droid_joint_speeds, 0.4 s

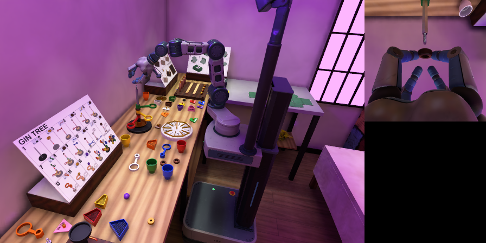R joints 59 -79 4 95 18 37 -42, 655 -48 352, 71 0 -70, 50 71 50, 35, tips 0 -32 157, 32 0 156, 0 22 154, -24 0 154. Torso joints 593. Base. Camera 90 1104 802, 18 -84 -51, -97 -24 4

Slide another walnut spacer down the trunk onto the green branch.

[0.06, -0.03, 0.03, 0.14, -0.08, -0.12, 0.08, 0.75, 0.000, -0.014, 0.003, 0.027, -0.003, 0.008, 0.000, 0.025, 0.009, -0.025, 0.000, 0.009, 0.000, 0.000, 0.000, 0.000]
